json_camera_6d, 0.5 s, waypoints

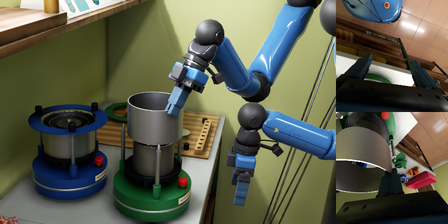R 11 -4 1114, -44 90 4, 58 32 -75, 4. L 195 219 1179, -11 93 36, -8 35 -93, 94. Base. Camera 719, 5 -93 -36
{"right": {"position": [0.011, -0.004, 1.114], "rotation": [0.685, 0.303, 0.663, 0.583, 0.320, -0.747], "gripper": 0.004}, "left": {"position": [0.195, 0.219, 1.179], "rotation": [0.991, 0.128, -0.035, -0.079, 0.354, -0.932], "gripper": 0.094}, "base": [0.000, 0.000, 0.000]}

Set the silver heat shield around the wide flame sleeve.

{"right": {"position": [0.008, 0.061, 1.140], "rotation": [0.683, 0.303, 0.664, 0.582, 0.323, -0.746], "gripper": 0.000}, "left": {"position": [0.195, 0.219, 1.180], "rotation": [0.991, 0.128, -0.035, -0.079, 0.354, -0.932], "gripper": 0.094}, "base": [0.000, 0.000, 0.000]}
